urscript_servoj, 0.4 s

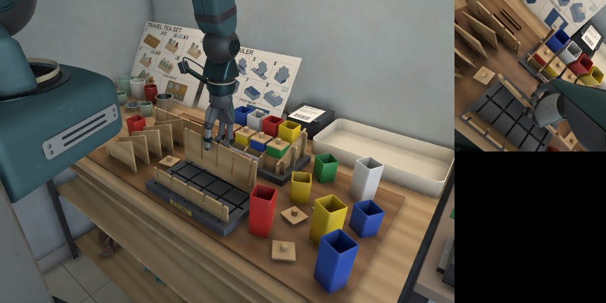R joints 17 47 119 14 2, 413 -91 118, -57 19 -80, 76 -25 -60, 0, tips 18 53 119, 23 64 101, 3 67 107. Torso joints 748. Base. Camera -184 -377 498, 80 32 -51, 37 -93 0
servoj([0.2955, 0.8151, 2.0734, 0.2520, 0.0265])
rq_move(255)
set_thumb([0.018, 0.053, 0.119])
set_index([0.023, 0.064, 0.101])
set_middle([0.003, 0.067, 0.107])
set_torso([0.748])
set_base([0.000, 0.000, 0.0000])

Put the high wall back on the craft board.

servoj([0.2952, 0.8027, 2.0779, 0.2620, 0.0279])
set_thumb([0.017, 0.057, 0.118])
set_index([0.022, 0.063, 0.101])
set_middle([0.003, 0.065, 0.107])
